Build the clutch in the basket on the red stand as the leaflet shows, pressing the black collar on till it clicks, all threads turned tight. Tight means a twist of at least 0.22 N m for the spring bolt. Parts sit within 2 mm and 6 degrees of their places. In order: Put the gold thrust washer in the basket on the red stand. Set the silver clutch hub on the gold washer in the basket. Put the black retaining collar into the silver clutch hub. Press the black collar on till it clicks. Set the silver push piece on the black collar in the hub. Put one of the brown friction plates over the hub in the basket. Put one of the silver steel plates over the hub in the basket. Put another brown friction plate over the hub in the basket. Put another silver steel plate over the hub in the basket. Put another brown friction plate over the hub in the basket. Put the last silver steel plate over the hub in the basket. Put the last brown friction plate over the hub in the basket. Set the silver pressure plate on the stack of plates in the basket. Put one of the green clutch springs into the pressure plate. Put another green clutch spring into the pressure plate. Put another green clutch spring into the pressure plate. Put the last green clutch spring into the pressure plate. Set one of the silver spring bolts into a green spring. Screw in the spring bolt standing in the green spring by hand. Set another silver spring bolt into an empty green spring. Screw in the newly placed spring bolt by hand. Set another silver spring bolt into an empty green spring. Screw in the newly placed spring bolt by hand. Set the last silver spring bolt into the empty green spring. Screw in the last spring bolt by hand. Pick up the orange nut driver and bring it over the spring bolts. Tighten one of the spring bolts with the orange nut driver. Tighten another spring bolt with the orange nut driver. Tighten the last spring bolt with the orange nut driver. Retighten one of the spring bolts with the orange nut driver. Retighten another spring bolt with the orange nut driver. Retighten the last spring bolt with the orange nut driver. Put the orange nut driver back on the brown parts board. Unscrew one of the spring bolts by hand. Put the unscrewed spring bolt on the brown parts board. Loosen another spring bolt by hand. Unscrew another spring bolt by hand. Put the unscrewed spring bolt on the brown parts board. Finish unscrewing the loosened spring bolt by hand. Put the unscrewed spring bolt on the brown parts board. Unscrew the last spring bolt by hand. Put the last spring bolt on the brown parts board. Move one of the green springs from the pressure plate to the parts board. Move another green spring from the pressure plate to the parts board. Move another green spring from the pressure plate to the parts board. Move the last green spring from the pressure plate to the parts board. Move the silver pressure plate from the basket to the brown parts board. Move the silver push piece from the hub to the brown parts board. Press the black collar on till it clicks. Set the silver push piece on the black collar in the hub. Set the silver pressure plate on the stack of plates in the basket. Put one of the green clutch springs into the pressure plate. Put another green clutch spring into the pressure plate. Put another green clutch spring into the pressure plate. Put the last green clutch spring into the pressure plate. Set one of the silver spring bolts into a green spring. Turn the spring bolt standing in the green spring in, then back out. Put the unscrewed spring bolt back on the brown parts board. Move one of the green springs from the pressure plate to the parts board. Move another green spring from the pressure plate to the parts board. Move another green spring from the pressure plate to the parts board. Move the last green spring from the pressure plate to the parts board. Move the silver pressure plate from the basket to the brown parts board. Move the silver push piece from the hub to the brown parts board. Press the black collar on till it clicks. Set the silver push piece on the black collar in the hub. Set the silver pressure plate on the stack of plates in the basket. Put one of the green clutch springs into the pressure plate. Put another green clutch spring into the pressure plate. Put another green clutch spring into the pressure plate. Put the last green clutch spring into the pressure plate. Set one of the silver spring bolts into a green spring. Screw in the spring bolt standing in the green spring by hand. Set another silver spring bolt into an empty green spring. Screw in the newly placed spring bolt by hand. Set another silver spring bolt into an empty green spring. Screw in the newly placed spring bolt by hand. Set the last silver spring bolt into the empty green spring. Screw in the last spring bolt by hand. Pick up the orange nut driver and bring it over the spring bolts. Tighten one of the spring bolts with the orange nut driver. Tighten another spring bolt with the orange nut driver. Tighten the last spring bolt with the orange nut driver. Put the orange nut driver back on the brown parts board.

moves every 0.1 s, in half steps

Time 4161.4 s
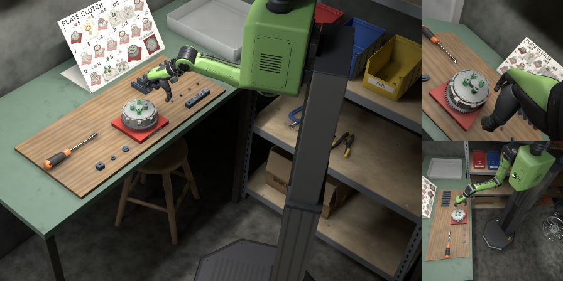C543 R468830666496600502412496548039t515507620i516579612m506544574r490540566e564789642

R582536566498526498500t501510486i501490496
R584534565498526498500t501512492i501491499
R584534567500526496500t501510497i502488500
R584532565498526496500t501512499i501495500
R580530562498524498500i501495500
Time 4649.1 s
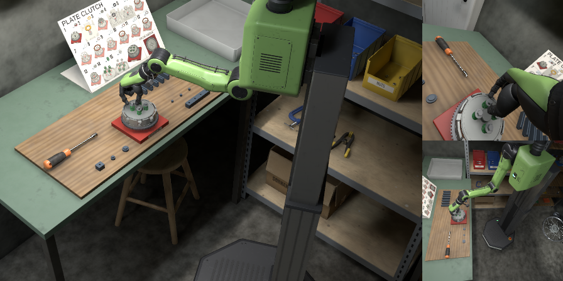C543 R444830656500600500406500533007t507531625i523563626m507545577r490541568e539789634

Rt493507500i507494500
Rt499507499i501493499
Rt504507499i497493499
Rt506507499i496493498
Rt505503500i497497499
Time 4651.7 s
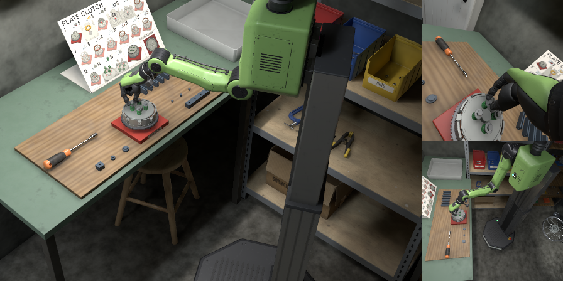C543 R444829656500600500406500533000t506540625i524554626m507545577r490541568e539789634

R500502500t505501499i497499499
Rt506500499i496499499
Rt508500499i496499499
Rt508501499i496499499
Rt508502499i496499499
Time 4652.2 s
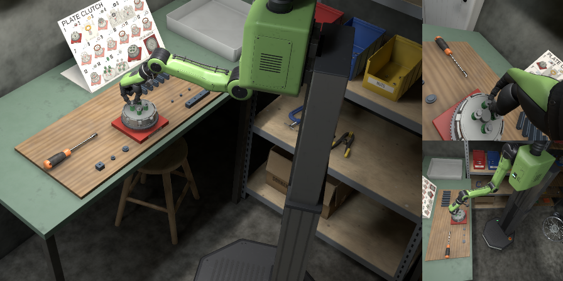C543 R444830657500600500406500533000t510537623i518556625m507545577r490541568e539789634

Rt508503500
Rt505497501i498504501
Rt504495501i499506501
Rt504493501i499508501
Rt499496500i501505500
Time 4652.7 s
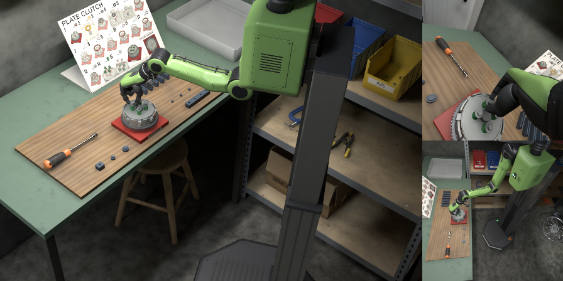C543 R444830656500600500406500533008t516531625i515563626m507545577r490541568e539789634

Rt493499500i506501500
Rt489503500i511497500
Rt489506500i511494500
Rt494507500i506494500
Rt500507499i500494499
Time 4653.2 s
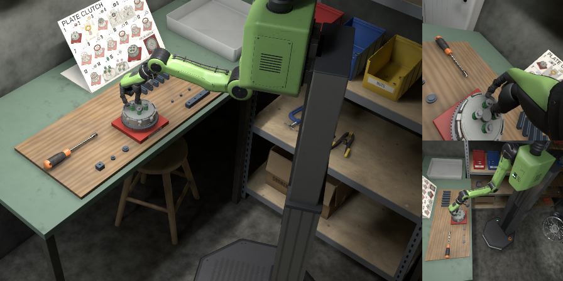C543 R444830656500600500406500533000t503536625i528558626m507545577r490541568e539789634

Rt504507499i496493499
Rt506506499i496494498
Rt505502500i497497499
hold
Rt505501500i498499500
Rt506501499i497500499
Rt507501499i496500499
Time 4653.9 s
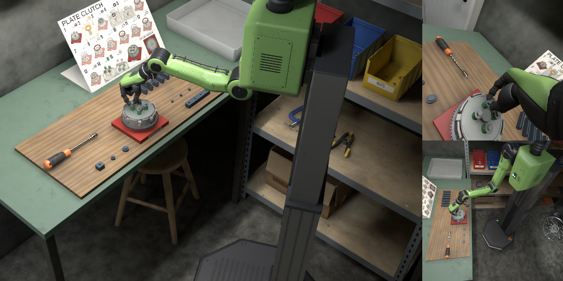C543 R444829656500600500406500533000t507539624i522554625m507545577r490541568e539789634

Rt508501499i496500499
Rt508502499i496499499
hold
Rt506504499i498498500
Rt504502499i499499500
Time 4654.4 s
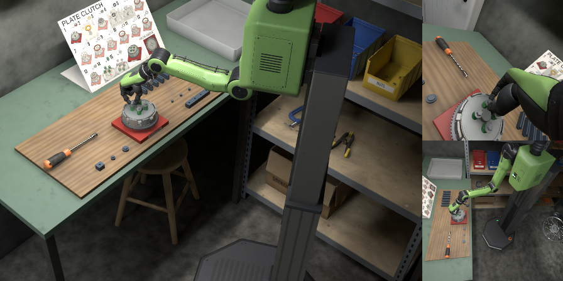C543 R444830656500600500406500533000t513536624i517557625m507545577r490541568e539789634

Rt503497500i499504500
Rt503494500i499507500
hold
hold
Rt499498500
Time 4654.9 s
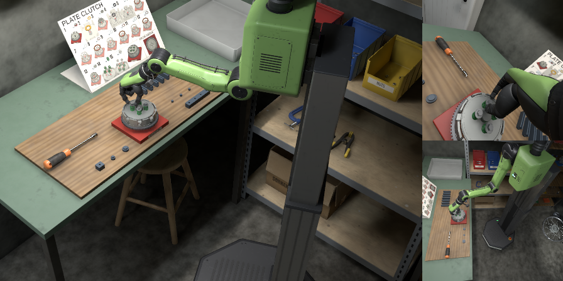C543 R444830656500600500406500533009t516530624i515564625m507545577r490541568e539789634

hold
Rt500501500
Rt500500501m500499499r500500499
Rm500499498r500499498
hold
Rt499506500i500496500
Rm499500499
Rt500506499i501495500
Rt500500499i500495500
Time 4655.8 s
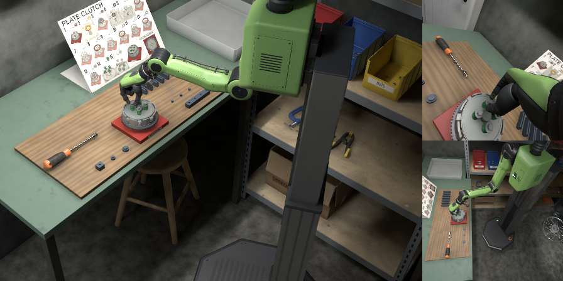C543 R444830656500600500406500533003t515534625i516561625m506544574r490540566e539789634

Ri500495500
Ri500497500
Rt501506499i501497499m500500499r500500499
Rt501507499m500500497r500500497
Rt501507499
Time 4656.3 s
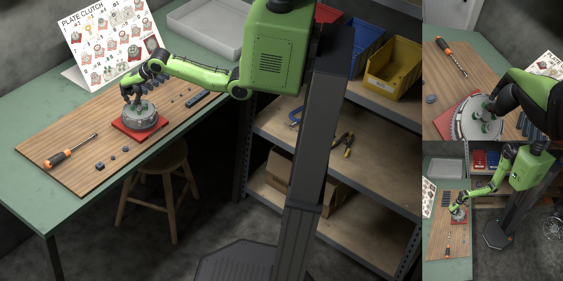C543 R444830656500600500406500533001t515535624i516558625m506544572r490540564e539789634

Ri500497499m500500497r500500497
Rm500500497r500501498
Rr500501498
Rm500500498
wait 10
Rt500502499i500498499m500500501r500500501
Rt500496500i500504500m500500502r500500502
Rt499495500i501505500m500500503r500500503
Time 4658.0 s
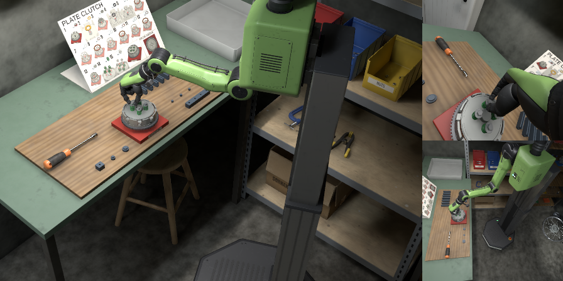C543 R444830656500600500406500533003t514533624i516559625m506544570r490541562e539789634

Rt495497500i504503500m500500503r500500503
Rt491501500i508499500m500500503
Rt490505500i510496500r500500502
Rt493506500i507495500
Rt498506500i502494500m500501501r500500502
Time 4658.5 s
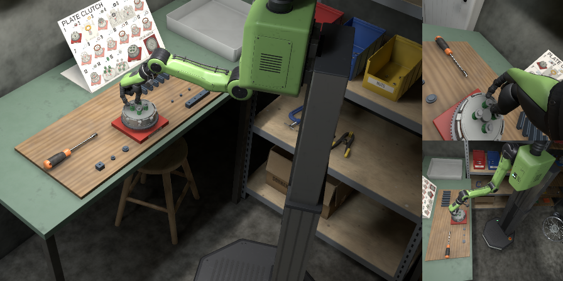C543 R444830656500600500406500533000t503536624i527557625m506544574r490541566e539789634

Rt503507499i497494499
Rt506507500i496493499m500500501
Rt506504500i497496499m500500501
Ri498497499
Ri498497499m500500501r500500501
Rt505502500i498497499
Ri498498499
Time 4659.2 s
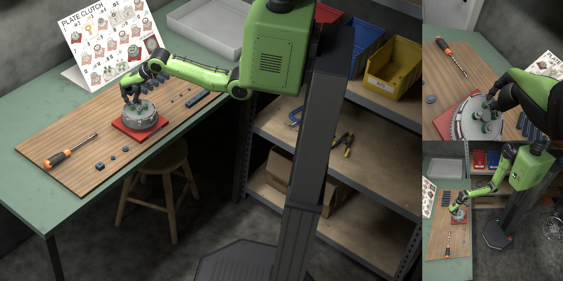C543 R444830656500600500406500533000t506540624i523554626m506545576r490541568e539789634

Rt506501499
Ri498498499
Ri498498499
hold
Rt502498501i500502500
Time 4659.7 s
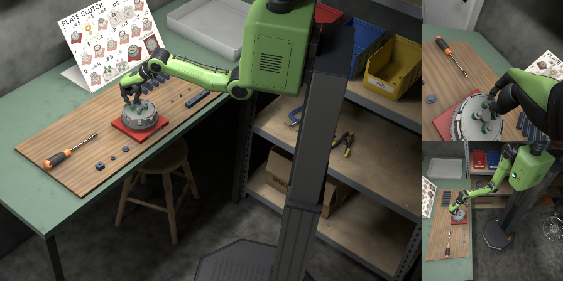C543 R444830656500600500406500533000t508538624i521555625m506545576r490541568e539789634

Rt500495500i502505500
Rt499494500i502505500
Rt498497500i503503500
Rt496500500i503500500
Rt495503500i504497500
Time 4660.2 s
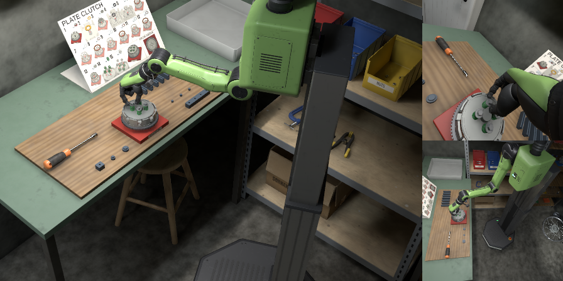C543 R444830656500600500406500533004t506533624i524560625m506545576r490541568e539789634

Rt496504500i504497500
Rt499504500i501496500
Rt503505500i498495499
Rt506506500i496493499
Rt507504500i496495499
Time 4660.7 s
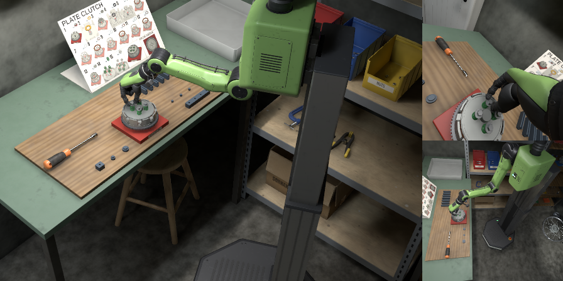C543 R444830656500600500406500533000t505540624i525554625m506545576r490541568e539789634

hold
hold
Ri499497499
hold
Ri498498499
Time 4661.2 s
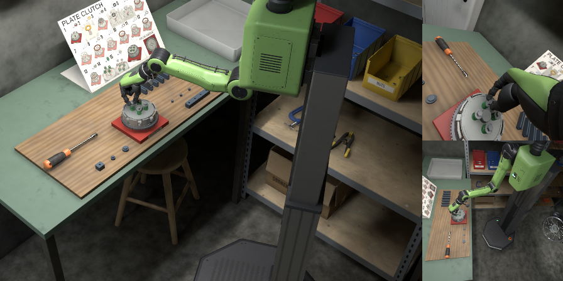C543 R444830656500600500406500533000t506540624i523554626m506545576r490541568e539789634

Rt505502500
hold
hold
Rt501499500i500501500
Rt499497500i502502500
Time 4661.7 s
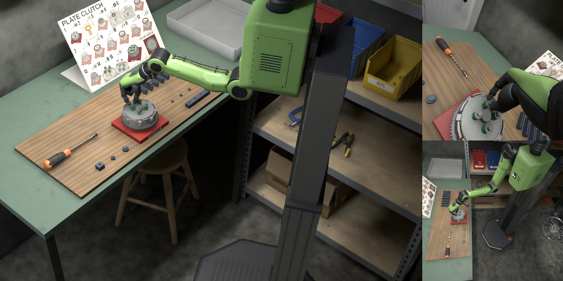C543 R444830656500600500406500533000t507539624i522555626m506545576r490541568e539789634

Rt498495500i504504500
Rt498496500
Rt498498500i503501500
Rt498501500i502499500
Rt498502500i502498500
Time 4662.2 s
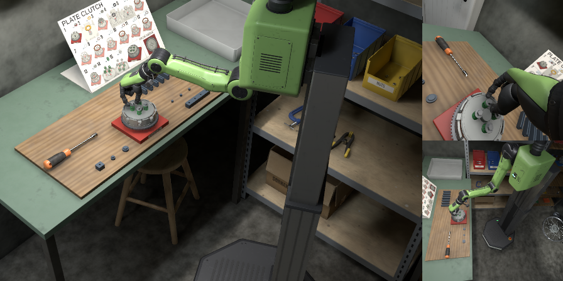C543 R444830656500600500406500533001t504535624i527558626m506545576r490541568e539789634

Rt499503500i500497500
Rt502504500i498496499
Rt505505500i496494499
Rt506506500i496494499
Rt505503500i497496499
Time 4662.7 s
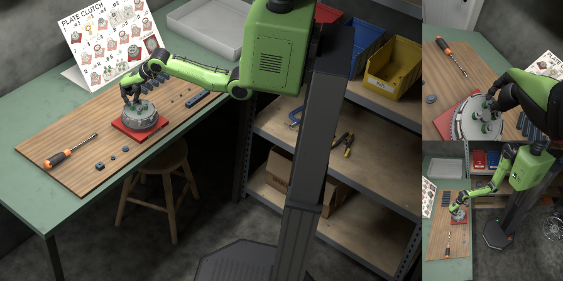C543 R444830656500600500406500533000t506540624i525553625m506545576r490541568e539789634

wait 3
Ri499498499
Rt504502500
hold
hold
Ri499497499
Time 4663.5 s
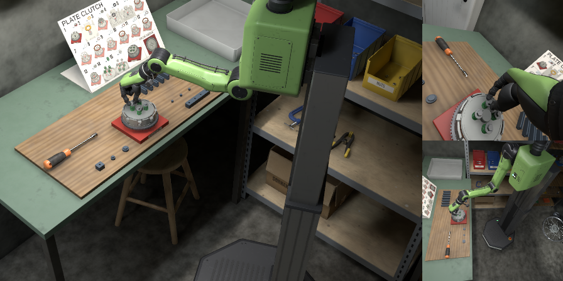C543 R444830656500600500406500533000t506540624i523554625m506545576r490541568e539789634

Rt502502499
Rt499499500i501500500
Rt497496500i504503500
Rt498495500i503504500
Rt501494500i499505500
Rt506494500i494506500
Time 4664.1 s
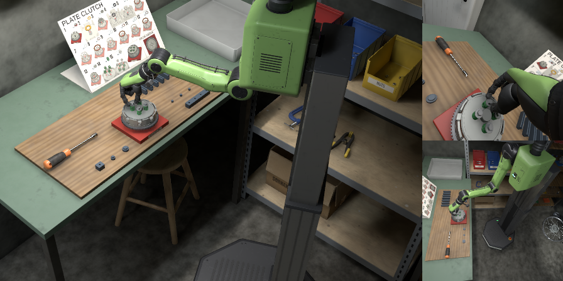C543 R444830656500600500406500533001t504536624i526558625m506545576r490541568e539789634

Rt509495500i491505500
Rt499500500i501500500
Rt501500500i499500500
Rt505499500i497501500m500499499r500499498
Rt507498500
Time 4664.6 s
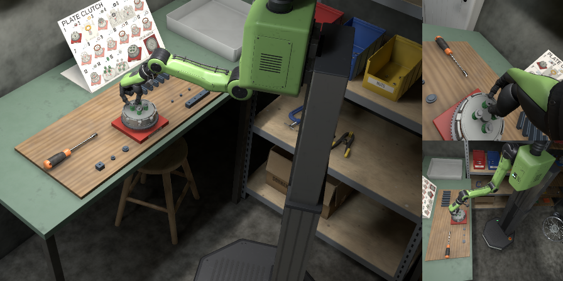C543 R444830656500600500406500533006t511532624i520562625m506545576r490541567e539789634

Rt504506500i496497500m500499499
Rt501505500
Rt500503500i499495500
Rt500499500i500495500
Rt500501500i500498500
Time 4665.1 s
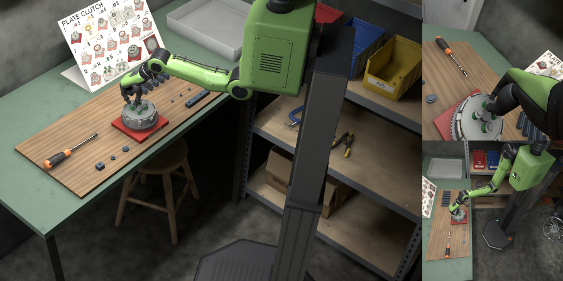C543 R444830656500600500406500533002t515534625i516558626m506544575r490540566e539789634

Rt501507498i501496498m500500498r500500499
Rm500500497r500500497
Ri501496498m500500497
Rm500500497r500500497
Ri500496499m500500497r500501498
Rm500500497r500501498
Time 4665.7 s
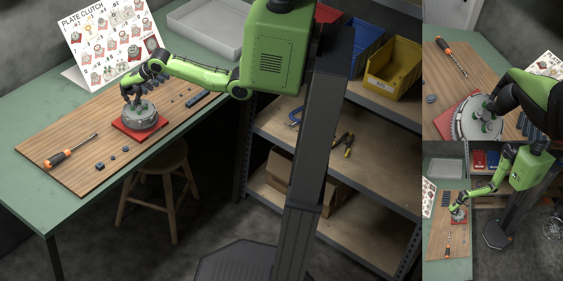C543 R444830656500600500406500533000t515535624i516557625m506544570r490540562e539789634

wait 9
Rt500503499i500497499m500500501r500500501
Rt500497500i500503500m500500502r500500502
Rt499495500i501505500m500500503r500500503
Rt496497500i503504500m500500503r500500503
Rt492500500i507500500m500500503
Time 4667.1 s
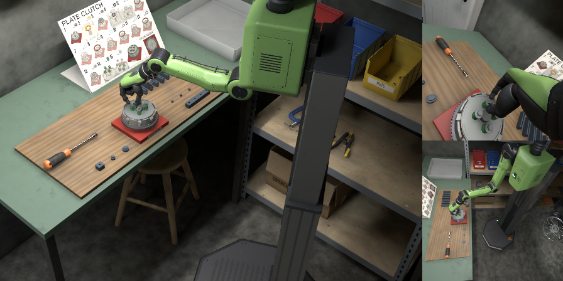C543 R444830656500600500406500533006t512531624i518561625m506544572r490541564e539789634

Rt490504500i509496500r500500502
Rt492506500i508495500
Rt498506500i503495500m500501501r500500502
Rt503507499i498494499m500501501
Rt506507500i496493499m500500502
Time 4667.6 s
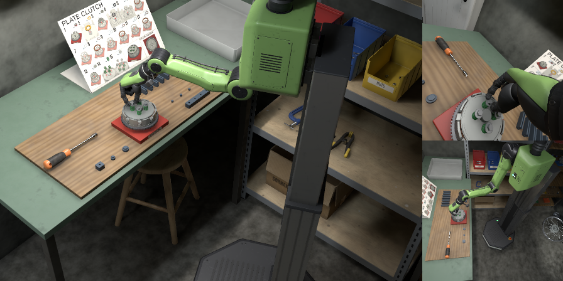C543 R444830656500600500406500533000t505539624i525554625m506545574r490541567e539789634

Rt506504500i496495499
Rm500500501
Ri498497499r500500501
Ri498497499
Rt505502499
